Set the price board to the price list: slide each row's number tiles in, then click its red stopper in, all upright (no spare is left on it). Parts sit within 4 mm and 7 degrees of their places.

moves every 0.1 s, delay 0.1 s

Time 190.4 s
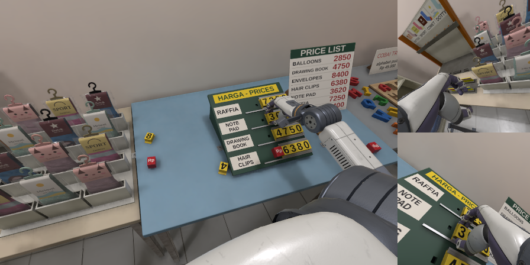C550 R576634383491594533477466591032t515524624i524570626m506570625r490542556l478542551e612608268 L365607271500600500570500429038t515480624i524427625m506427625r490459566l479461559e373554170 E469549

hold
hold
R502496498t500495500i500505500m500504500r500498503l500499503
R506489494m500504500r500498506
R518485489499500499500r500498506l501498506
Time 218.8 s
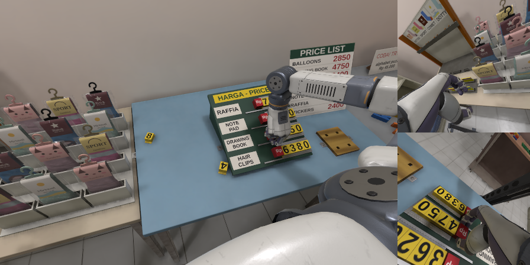C549 R572640367492594534526535410028t515526624i523569625m506569624r490542556l478541551e615561315 L366607272500600500571500429038t515480624i524427625m506427625r490459566l479461559e373554172 E469549

R497519507
R497519507
hold
R498513505
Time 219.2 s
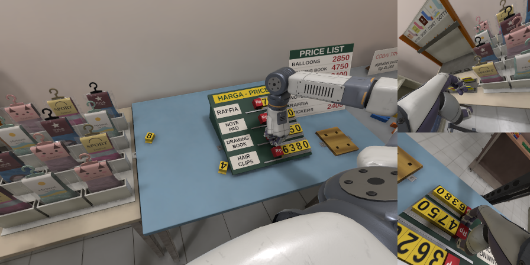C549 R572640368492594534526535410028t516525624i523569625m506568624r490542556l478541551e615561317 L366608272500600500571500429038t515480624i524427625m506427625r490459566l479461559e374554173 E469549

R499508504
R500503503
R500499501
R500498500
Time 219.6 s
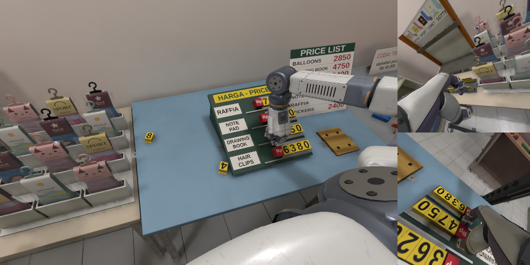C550 R572639366492594534526535410028t515526624i523569625m506569624r490542556l478541551e615560314 L365607271500600500570500429038t515480624i524427625m506427625r490459566l479461559e373554171 E469549

R500497500
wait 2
Rt502526491i499486496m500486495r500501500
Rt501509498i500495499m500495499
Rt500499500i500501500m500501500r500499500
R501498500t500497500i500503500m500503500r500499500
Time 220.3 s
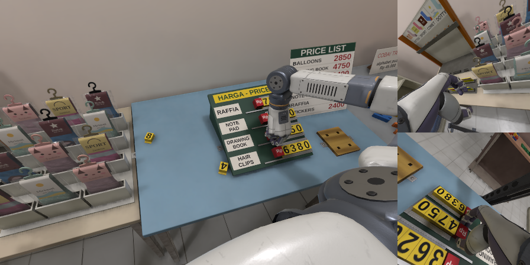C550 R572639365492594533526534410029t515526624i523570625m506569625r490542556l478541551e615560313 L365607271500600500570500429038t515480624i524427625m506427625r490459566l479461559e373554170 E469549

Rt500496500i500504500m500504500
hold
hold
Rt500498500i500499500m500499500r500499504l500499501
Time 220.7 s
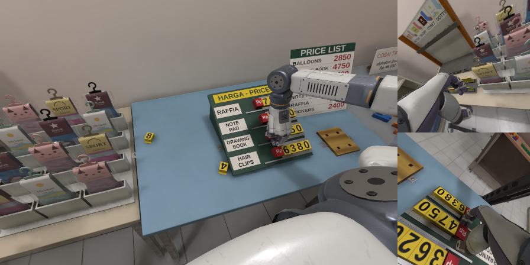C550 R573639366492594534526535410038t515521624i523574625m506574626r490541556l478541551e615560313 L365607271500600500570500429038t515480624i524427625m506427625r490459566l479461559e373554170 E469549

R500499499t500493500i500504500m500505500l501498506
R500492498t500483500i500515500m500515500r500499507
R499483497499501501500l500499503
R495470500497507502500r500500504l500500502
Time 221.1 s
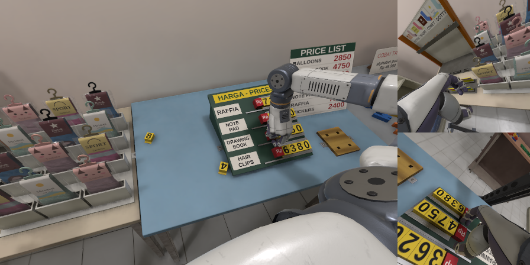C550 R573637365492594533526534410058t515510624i523584626m506583626r490540562l479539557e616559313 L365607271500600500570500429038t515480624i524427625m506427625r490459566l479461559e373554170 E469549

R491460504493515503500l500500502
R486456510490523504500t500499500m501501500r500500502
R483457514488529505500l500500502e487504515
R481457517487533505500e483503519
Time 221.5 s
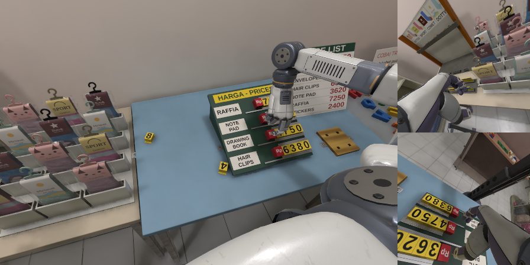C550 R568619368494597524497524403070t515504624i523589625m506589626r490540566l479539559e613559316 L365607271500600500570500429038t515480624i524427625m506427625r490459566l479461559e373554170 E469549

R480458519487535504500
R479460520488534502500
R479461520489533501500
R479462520490529500500
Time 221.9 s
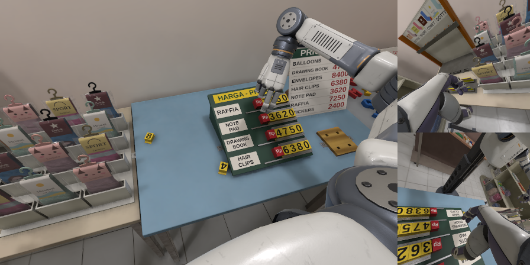C550 R560602375498600508451506413070t515504624i523589625m507589626r490540566l478539560e605560324 L365607271500600500571500429038t515480624i524427625m506427625r490459566l479461559e373554170 E469549

R480466519492524499500
R484477516495515499500
R488486512498508499500
R494495506
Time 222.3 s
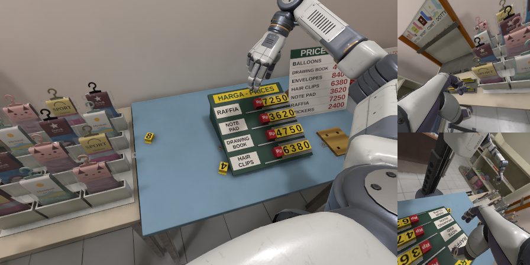C550 R553591382500600500431500427070t515504624i523589625m507589626r490540566l478539560e598560330 L365607271500600500570500429038t515480624i524427625m506427625r490459566l479461559e373554170 E469549

R498499501500501500500
hold
hold
hold
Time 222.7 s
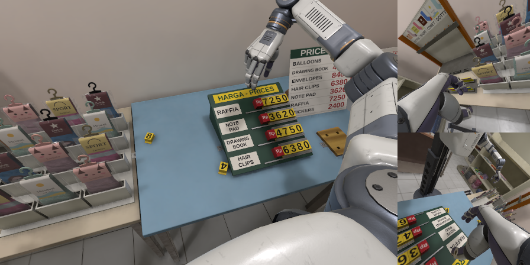C550 R552591382500600500430500428070t515504624i523589625m507589626r490540566l478539560e597560331 L365607271500600500570500429038t515480624i524427625m506427625r490459566l479461559e373554170 E469549

L500493498t500512500i500487500m500487500
L500486495500498500500t500516500i500483500m500483500
L500484485500488500500i500486500m500486500
R501500500 L500489475500477500500
